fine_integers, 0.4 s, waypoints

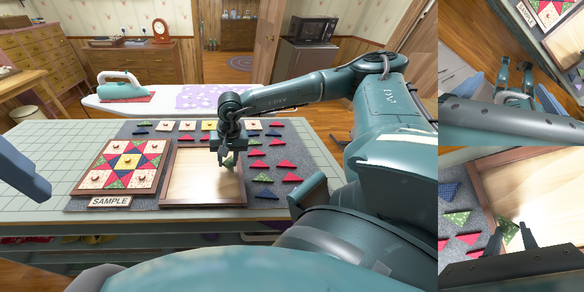R 377 -280 54, -1 -1 -100, 56 83 -1, 36. L 269 106 332, 0 0 -100, 0 -100 0, 110. Base. Head -35 43. Camera 97 -48 468, 60 -42 -68, -58 -82 0
37722,-28014,5446,-9157,-30011,124,3619,26886,10584,33190,31398,32,15,11000,0,0,0,-6136,7501

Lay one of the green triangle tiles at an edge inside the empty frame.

37741,-28018,2937,-9159,-30071,136,3233,26872,10571,33198,31399,32,18,11000,-3,1,0,-6117,7500
